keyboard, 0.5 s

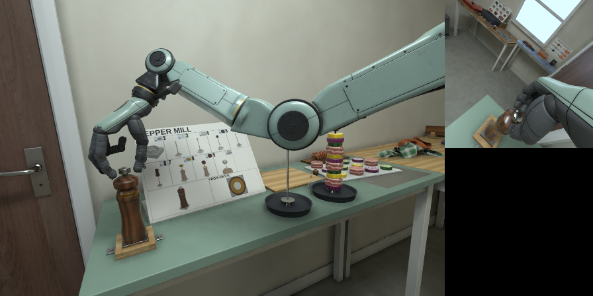R -235 126 483, -1 100 1, -85 0 -53, 36, tips 20 29 148, 31 84 150, 9 83 150, -13 49 79. Base. Camera 325, -1 19 98, 100 6 0

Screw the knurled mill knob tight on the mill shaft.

> a1 q20 x1
